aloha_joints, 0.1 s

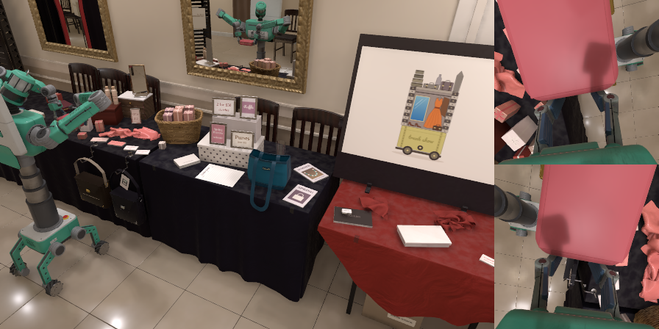R joints 125 35 66 119 -62 -59 164, 402 -105 267, 0 27 -96, 100 0 0, 45. L joints 130 32 60 119 123 55 -20, 403 102 267, 0 -27 -96, -100 0 0, 44. Torso joints 291. Base. Camera -1116 -2193 1345, 76 39 -52, 46 -89 -1
[2.268, 0.561, 1.051, 2.076, 2.141, 0.968, -0.340, 0.38, 2.182, 0.609, 1.152, 2.085, -1.077, -1.038, 2.859, 0.38, 0.291, 0.000, 0.000, 0.000]

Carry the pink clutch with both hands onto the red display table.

[2.268, 0.560, 1.055, 2.076, 2.143, 0.961, -0.336, 0.38, 2.181, 0.604, 1.157, 2.086, -1.076, -1.032, 2.857, 0.38, 0.291, 0.001, -0.001, 0.000]
